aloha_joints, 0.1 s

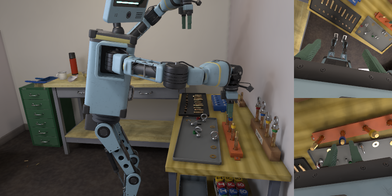R joints 92 47 -84 72 84 -85 42, 559 -376 123, 1 0 -100, -30 -95 0, 31. L joints 143 4 -93 55 124 -112 57, 454 27 536, 1 0 -100, 0 -100 0, 110. Torso joints 497. Base. Camera 71 -1334 558, 8 95 -31, 99 -10 -6
[2.495, 0.070, -1.630, 0.961, 2.169, -1.947, 0.986, 1.00, 1.606, 0.825, -1.473, 1.256, 1.460, -1.490, 0.732, 0.29, 0.497, 0.000, 0.000, 0.000]

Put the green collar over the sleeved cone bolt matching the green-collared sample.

[2.499, 0.069, -1.629, 0.960, 2.169, -1.949, 0.987, 1.00, 1.621, 0.913, -1.511, 1.450, 1.473, -1.475, 0.594, 0.29, 0.496, 0.000, 0.000, 0.000]
